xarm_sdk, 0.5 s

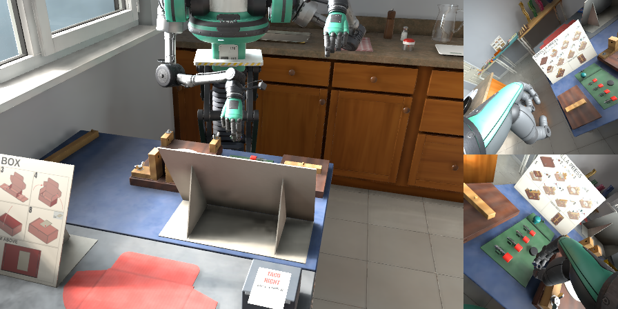R 367 35 850, 0 0 -100, 100 -9 0, 7, tips 15 34 125, 24 54 125, 7 58 126, -10 42 56, -22 41 51. L 399 332 1159, 0 0 -100, -98 21 0, 15, tips 18 -26 107, 17 -68 108, 6 -43 74, -10 -40 66, -21 -40 59. Base. Camera 1833 27 1542, -89 -1 -46, -1 100 0
right.set_servo_cartesian([366.7, 34.8, 850.2, 179.8, 0.0, 84.7])
right.set_gripper_position(65)
right.move_thumb(14.5, 33.9, 125.1)
right.move_index(23.8, 54.4, 125.4)
right.move_middle(6.8, 58.0, 126.1)
right.move_ring(-10.2, 42.1, 56.4)
right.move_little(-21.5, 41.1, 51.3)
left.set_servo_cartesian([398.6, 331.5, 1158.8, -180.0, 0.0, -102.4])
left.set_gripper_position(132)
left.move_thumb(17.5, -25.7, 106.6)
left.move_index(17.5, -67.9, 108.3)
left.move_middle(5.7, -43.4, 73.9)
left.move_ring(-9.7, -40.0, 66.3)
left.move_little(-21.4, -39.6, 59.2)
base.move(0.0, 0.0, 0.0)

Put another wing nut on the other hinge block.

right.set_servo_cartesian([366.6, 34.5, 901.0, 180.0, 0.1, 84.7])
right.set_gripper_position(0)
right.move_thumb(14.4, 44.0, 121.9)
right.move_index(22.9, 50.8, 124.1)
right.move_middle(5.8, 50.9, 122.0)
right.move_ring(-10.5, 43.3, 55.8)
right.move_little(-21.5, 42.1, 51.4)
left.set_servo_cartesian([399.0, 331.4, 1158.5, -180.0, 0.0, -102.4])
left.move_thumb(17.5, -25.6, 106.6)
left.move_index(17.4, -68.3, 108.2)
left.move_middle(5.7, -43.4, 74.1)
left.move_ring(-10.4, -40.4, 65.8)
left.move_little(-21.0, -39.6, 58.3)
base.move(-0.1, 0.2, 0.0)
